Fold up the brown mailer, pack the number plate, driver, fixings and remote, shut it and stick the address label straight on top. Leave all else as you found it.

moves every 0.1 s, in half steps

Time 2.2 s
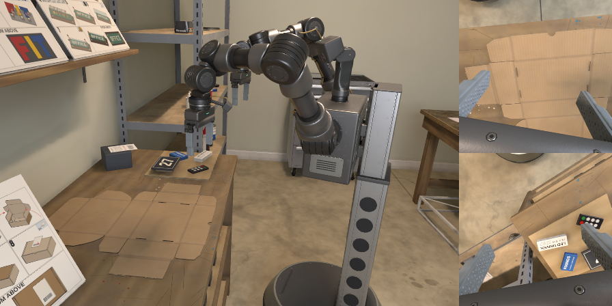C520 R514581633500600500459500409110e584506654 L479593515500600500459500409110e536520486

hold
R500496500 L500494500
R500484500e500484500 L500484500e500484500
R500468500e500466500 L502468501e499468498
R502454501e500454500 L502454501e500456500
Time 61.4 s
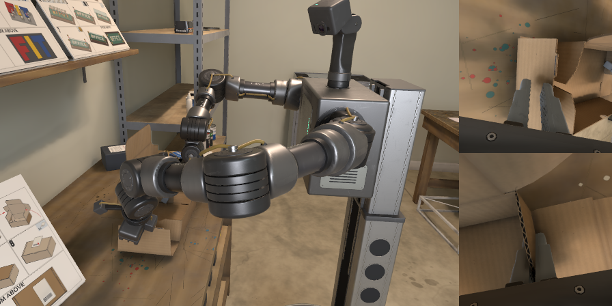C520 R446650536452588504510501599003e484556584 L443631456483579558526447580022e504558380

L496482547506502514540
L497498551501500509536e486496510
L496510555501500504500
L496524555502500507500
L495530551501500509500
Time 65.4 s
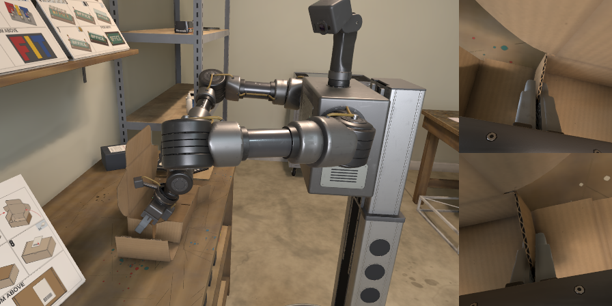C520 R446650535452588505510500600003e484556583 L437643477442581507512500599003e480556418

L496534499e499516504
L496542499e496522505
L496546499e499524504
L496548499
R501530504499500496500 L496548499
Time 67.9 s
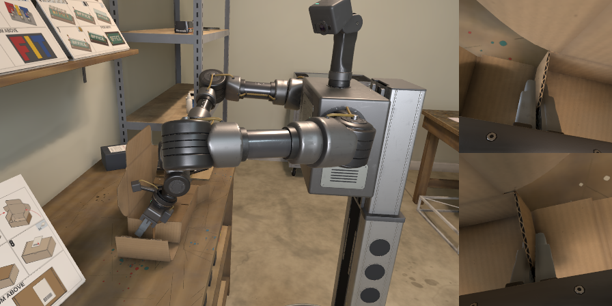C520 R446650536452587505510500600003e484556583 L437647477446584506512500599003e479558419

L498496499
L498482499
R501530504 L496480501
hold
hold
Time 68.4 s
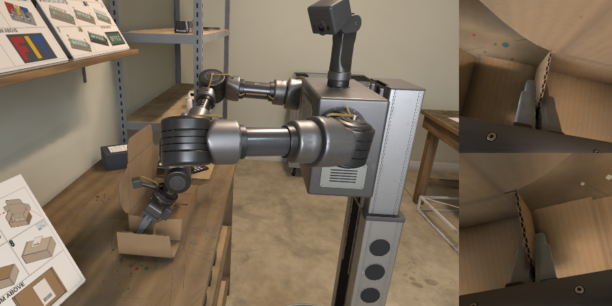C520 R446650535452587502509502600003e484556584 L438644477446584505512502599003e479556420

hold
hold
hold
L493504502
L493512502
L493518502
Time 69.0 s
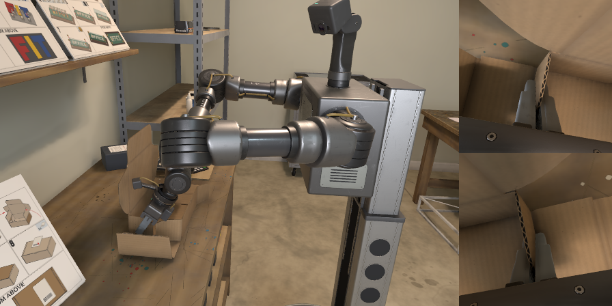C520 R446650535452588503509502600003e484556584 L438645477446584506513501599003e479556419

L493522502
L493524502
L493526502
R500530506 L493532502
L493536502
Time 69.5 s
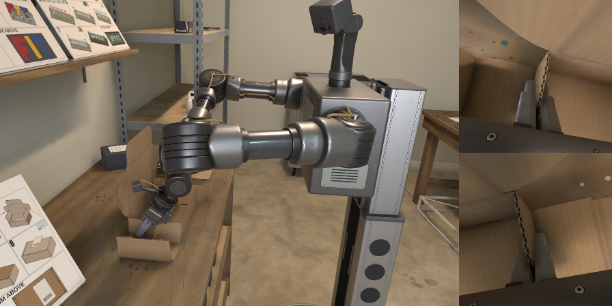C520 R446650535452587505509500600003e484556583 L438646477445583507512500599003e479558418

L493540502
L493542502
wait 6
R500530506
hold
hold
R501530504 L494526500
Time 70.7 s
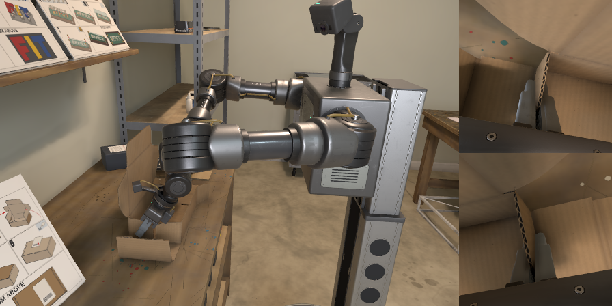C520 R446650535451587504509500600003e484556583 L437647477445583507512500599003e479559418

L496512501
L495500503e499492504
L495490503500500506517e501486502
L495488503
hold
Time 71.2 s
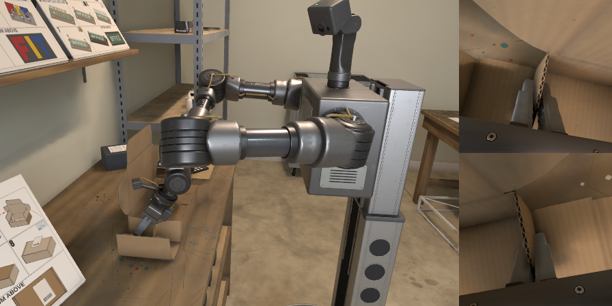C520 R446650535452587504510501600003e484556584 L437644477444583506512501599015e479556420

hold
L498502499
L506480500
L518458497
L525446495
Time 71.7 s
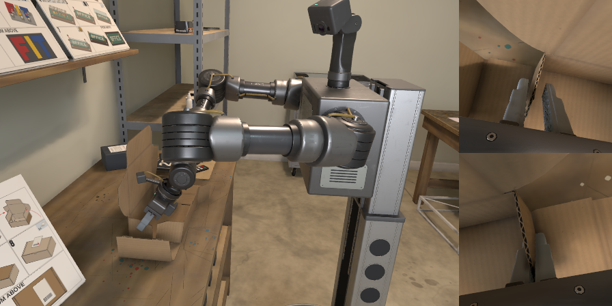C520 R446650535452587505510500600003e484556583 L440639477443582507512500599020e480553418

L524446491501500498500
L518450470500500485500
L513454443499502475480
L506464425501502469500
L499482414502500467500e547478422
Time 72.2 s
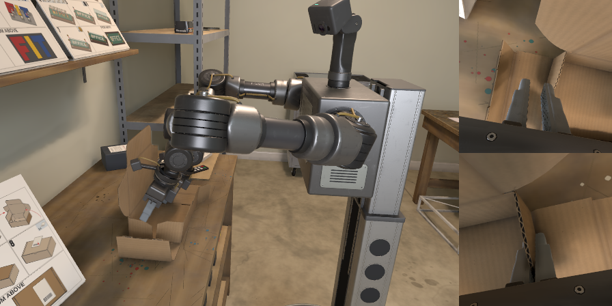C520 R446650535452587505509500600003e484556583 L445625463457590508512497599009e487542405

L492498410502500467500
L488514417502502467500
L490544436502502467500
L493572462501502469500
L493588489499500468500
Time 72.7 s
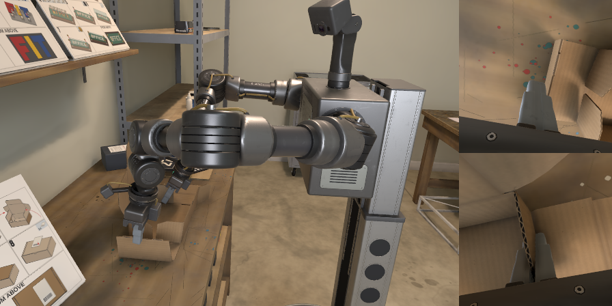C520 R446650535452587505510500600003e484556583 L444635447485598510512492599000e492546396

L495588511501500471500
L497574518501500477500
L498554514501500484500
L497530510
L496512505499502498500
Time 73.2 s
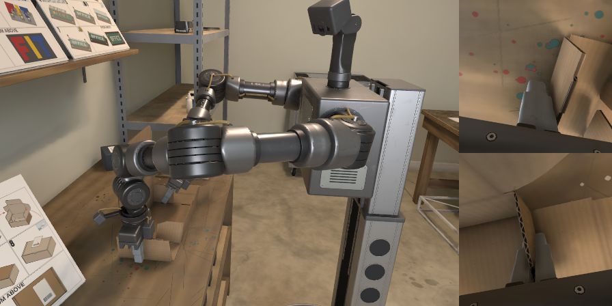C520 R446650535452587505510500600003e484556583 L444649450501599511511489599000e485555405

hold
L496502501
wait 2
L495510503
L496518507
L496520507501500498500
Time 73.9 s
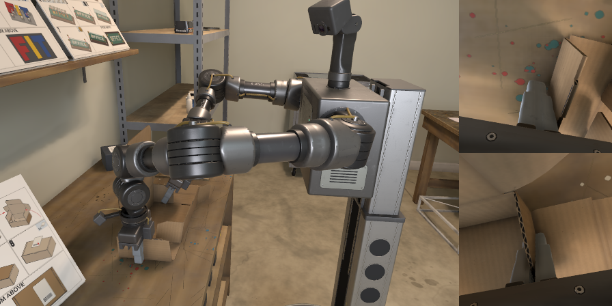C520 R446650535452587505510500600003e484556583 L444650450501599510511490599000e485556406

L496516505
L496510505
L496506507
L495504509
L496504511
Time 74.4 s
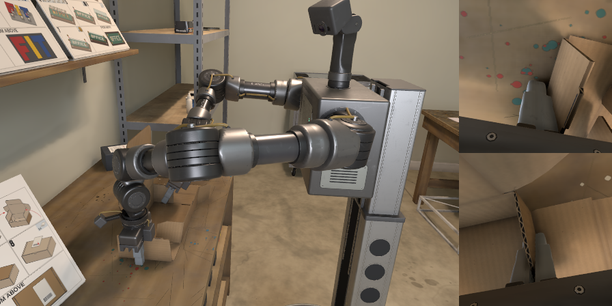C520 R446650535452587505510500600003e484556583 L444652451501599510511490599000e484557407

L496504511
L496504511
L497500510
L498496508e500490500
L497490510507500498500e504490495
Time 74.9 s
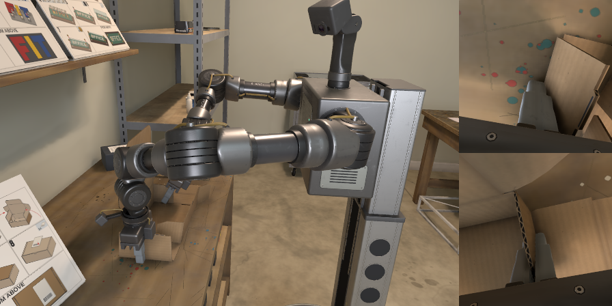C520 R446650535452587505510500600003e484556583 L444651453501599510511490599000e484556408

L496486511513500498500
L496486513520502498500
R501530504 L497484516521502498500
L498482520525502501500
L496480526527502506500
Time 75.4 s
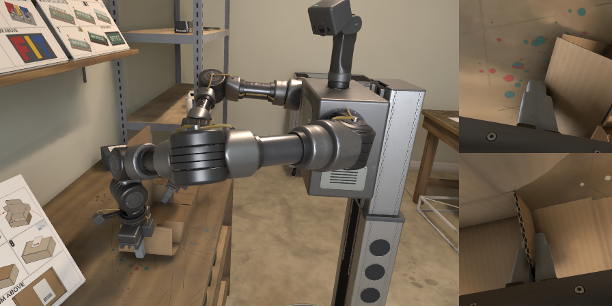C520 R446650535452588504510500600003e484556584 L444647453502597525511475596000e487556401

L496480532533502510500
R501530504 L498480541536504513500
L497482549537506516500
L498486556535506515500
R499530502 L502492555529506515500
